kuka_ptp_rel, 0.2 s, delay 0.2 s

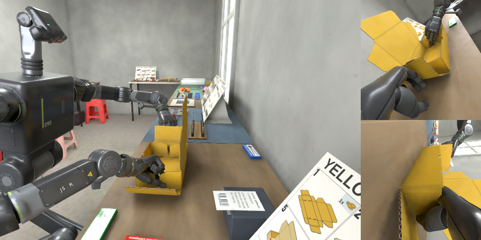R joints 50 53 -55 117 50 -35 -41, 528 -123 23, 73 5 -68, 4 99 12, 0, tips 12 41 123, 21 52 125, 6 53 124, -10 43 56, -22 42 51. L joints 68 66 -63 106 106 -47 -37, 495 207 55, 12 -22 -97, -43 87 -25, 25, tips 15 -27 124, 24 -68 126, 6 -67 125, -10 -40 66, -21 -39 60. Torso joints 191. Base. Camera 631 -732 421, -7 96 -28, 100 7 0

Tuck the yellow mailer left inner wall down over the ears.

R: GRIP(0.5)
L: PTP_REL {A1 1.71, A2 -3.49, A3 1.00, A4 -2.35, A5 2.69, A6 -4.89, A7 -3.76}
L: GRIP(24.9)
